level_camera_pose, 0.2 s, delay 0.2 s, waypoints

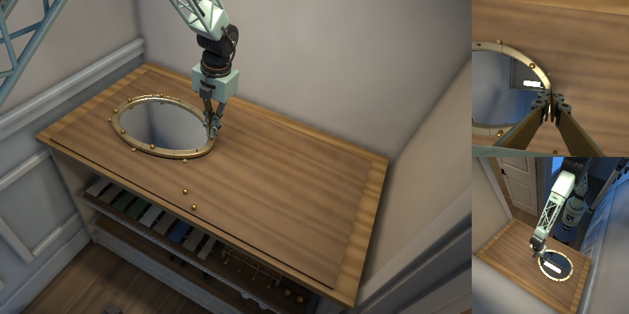R -6 735 801, 0 100 0, 87 0 -49, 1. Base. Camera 817, 8 73 68, 99 -10 0
R499684450500600500587500451001 B500500500

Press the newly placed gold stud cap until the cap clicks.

R499685450500600500587500451000
